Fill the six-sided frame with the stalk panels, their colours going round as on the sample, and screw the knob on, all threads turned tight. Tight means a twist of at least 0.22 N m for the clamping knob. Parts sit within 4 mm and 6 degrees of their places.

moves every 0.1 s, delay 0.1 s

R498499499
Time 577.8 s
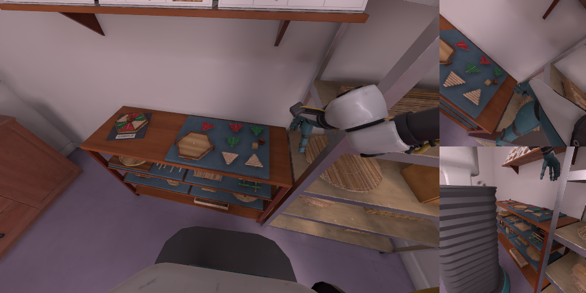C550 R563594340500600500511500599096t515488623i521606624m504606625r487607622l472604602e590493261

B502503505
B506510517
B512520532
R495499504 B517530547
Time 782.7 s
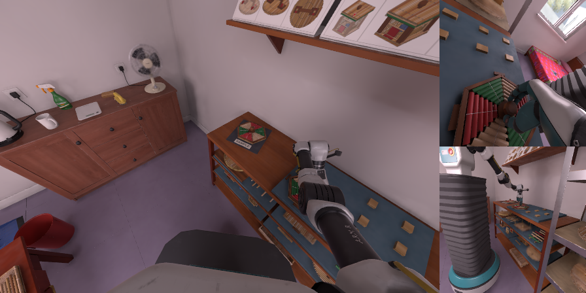C549 R611675331500600500514500401030t516524625i524569625m506568626r490543556l478542550e566606291

R498498499500467500500t500494500i500506500m500507500r500498502l500499502
R499498499500454500500t500495500i500504500m500506499r500499504l500499503
R499499498500446500500t499498500i500501500m500503499r500497505l501498506
R499499498500444499500r500499506l500499503
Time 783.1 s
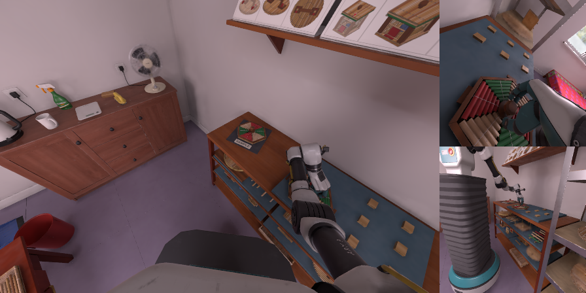C550 R611674331499600500560500420041t516519625i524575625m506575625r490542559l478541553e562617281

R499499498501444499500m500499500
R499498499500444500500r500500504l500500502
R499498499500444500500
R500498499500443500500r500500502l500500503
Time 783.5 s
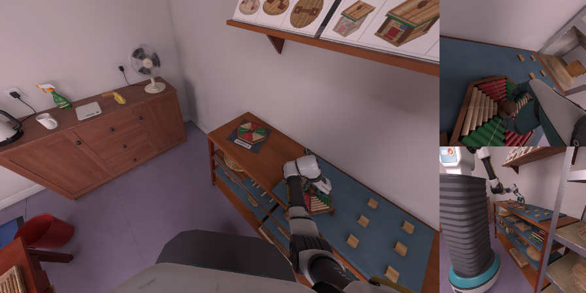C549 R611674331499600500599500485041t515519625i524574625m506574625r490540564l478540556e559629261

R499499499501443500500l500500502
R500499500501443500500
R499499500501443500500l501499501
R499499500501443500500l501499501
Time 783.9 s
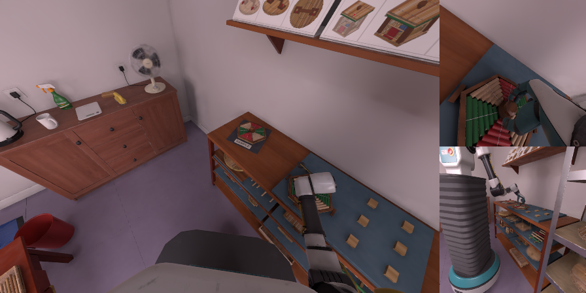C549 R611675331500600499580500560040t515519625i524574625m506574625r490540566l478540559e567632241

R499499500501445501500
R500498500500448501500
R500498500500451501500
R499499500500453501500
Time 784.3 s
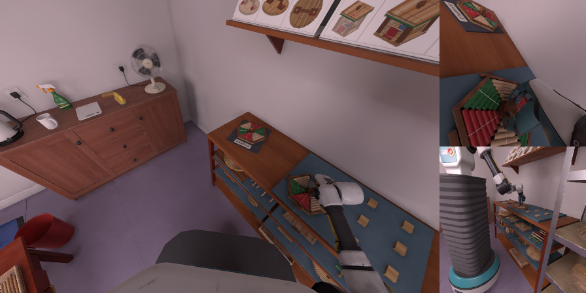C549 R611674331501600500518500598040t515519625i524574625m506574625r490540566l479539559e584625230

R500499501500455501500
R500498501500455501500
R500497501500455502500
R500498500499454502500
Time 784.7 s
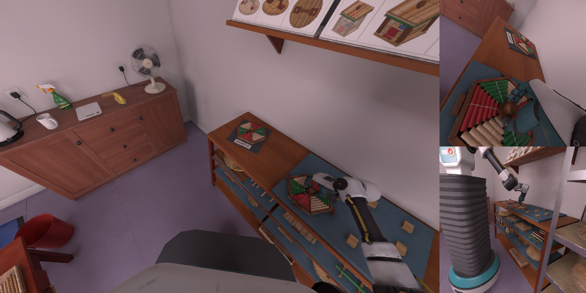C549 R611675331502600500457501590040t515519625i524574625m506574625r490540566l479539559e595617235

R500498500499450501500
R499498501499448501500
R498497501499449501500
R498496500499450501500
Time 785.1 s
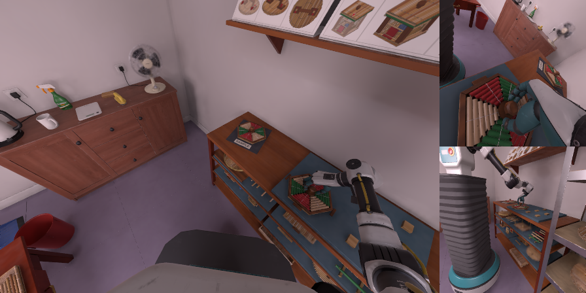C549 R611675331502600501410501543040t515519625i524574625m506574625r490540566l479539559e594614254

R497496499499456501500
R496496499499465501500
R497496498498479501500
hold
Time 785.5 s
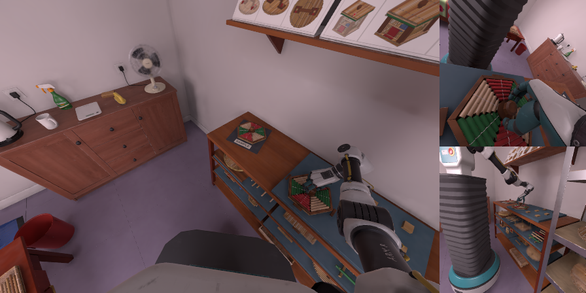C550 R611675331500600502401501488040t515519625i524574625m506574625r490540566l479539559e587606277

R498496498499498500500
hold
hold
hold
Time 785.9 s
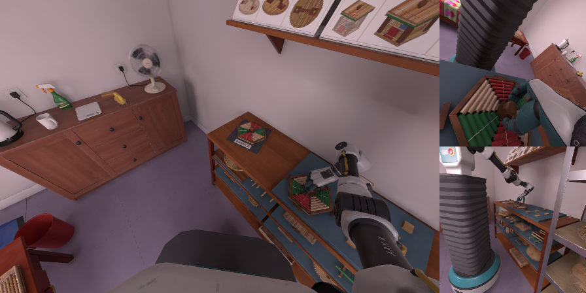C549 R611675331500600500401500484040t515519625i524574625m506574625r490540566l479539559e586603281

hold
R498498498
hold
R498498497
hold
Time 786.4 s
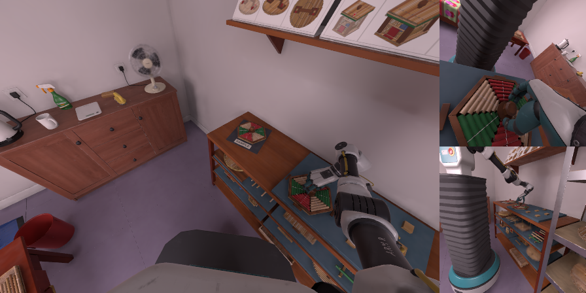C549 R611675331500600500401500485040t515519625i524574625m506574625r490540566l479539559e586603281

hold
hold
Rt500506500i500495500m500495500
R499497498500501500500
R499497498500502500500i500495500
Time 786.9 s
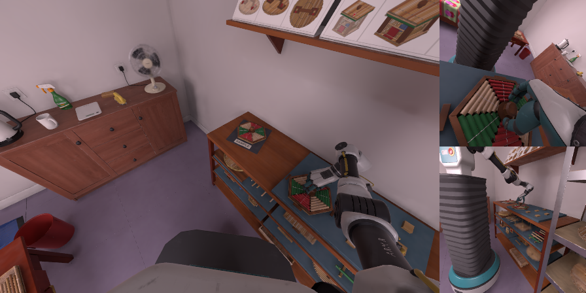C549 R611675331500600500401500485039t515520625i524574625m506573625r490540566l479539559e586603281

R499498498500504500500t500500499i500495500m500495500
R498498498500510500500t500499500i500495500
R498498498500519500500i500495500m500495500
R500498498500532499500t501506499i499499499m500500499
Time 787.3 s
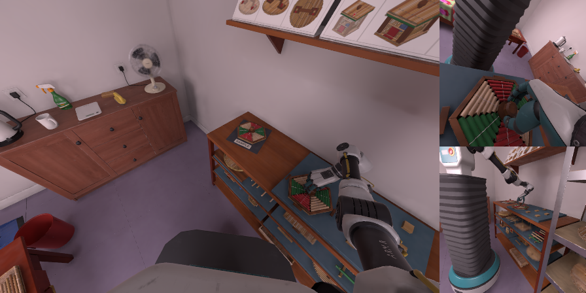C549 R611675331500600500400500491031t514522624i524568626m506568625r490540566l479539559e587605278

R500498498501543499500t501511498i499497499m500498499r500500498l500501498
R500498498501551500500t502515497i499495498m500495498r500500497l501500497
R499498499501554501500t501511497i499493498m500493497
R498498499501552501500t502511498i499492498m500492497r500500497l501500498
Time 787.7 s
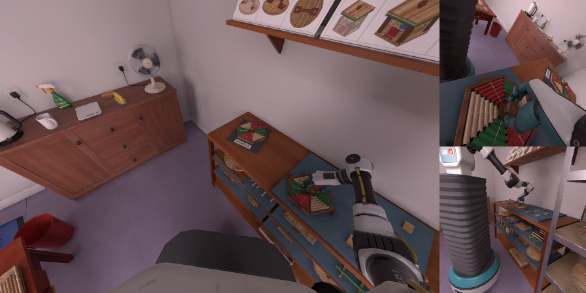C549 R611675331501600499410501543028t514525624i524567625m506569625r490540564l479540558e594613256

R498498500501550500500r500500497l500500498
R498497500501547500500i499494499l500500498
R499497500501546500500r500500497l500500498
R499498500501545499500
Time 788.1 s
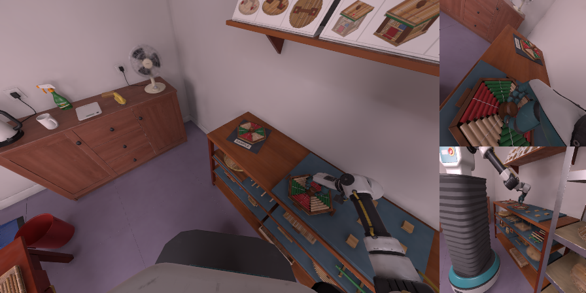C549 R611675331500600499458501591027t514525624i524566625m506568625r491540561l479539555e596616236

R499498501501546499500t503512497r499501497l500501498
R499498501501547499500
R499498500501549499500
R499498500500552499500r500501498l500501498
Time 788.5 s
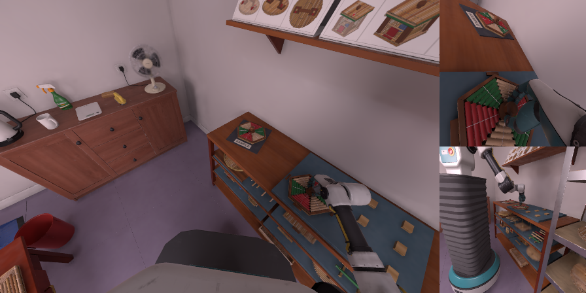C549 R611675331499600500519501598027t514525624i524566625m506568625r490541558l479540553e586624230

R499498500500556499500
R499498500499558499500
R499498500499558499500i498493498r500502499
R499498500499558499500
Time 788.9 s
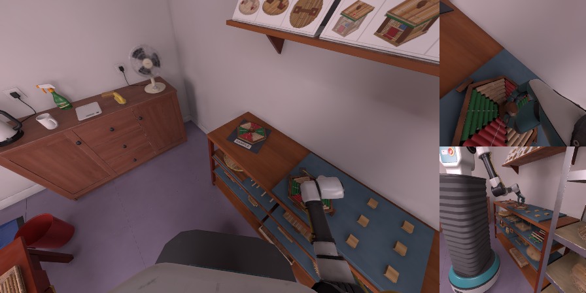C549 R611675331499600501580501559027t515526624i524567626m506568625r490541556l478541551e569632238

R499498500499559499500
R499498500499559499500
R498498500499558499500
R498498500499557500500
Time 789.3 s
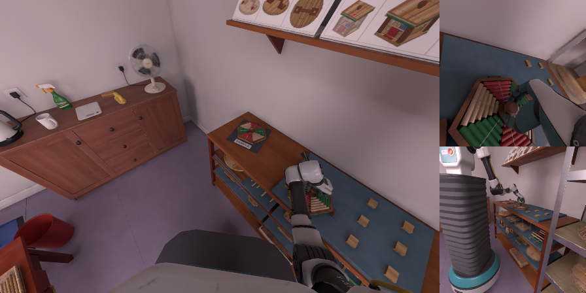C549 R611675331499600501597501474027t515525624i524567625m506568625r490543556l478541551e559629263

R498498500499558500500
R498497499499558500500
R498497499499556500500t501511498i499493498l500501500
R498497499499547501500
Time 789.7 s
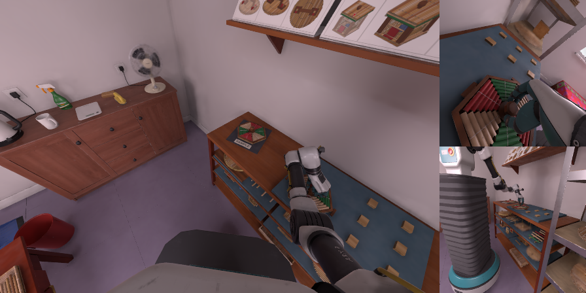C549 R611675331500600501558501419027t515525624i524567625m506568625r490543556l478541551e561619278

R498497499499534501500
R498497498499518500500
R498497499500507500500
hold
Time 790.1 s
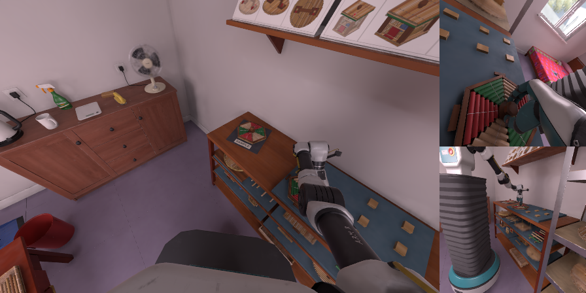C550 R611675330500600500512500401027t515525624i524566625m506568625r490543556l478542551e566607290

R498497499
hold
Rt500511497m500494498
R498497499500499500500t500505499i500497499m500497499
R498497499500497500500t500499500i500501500m500501500
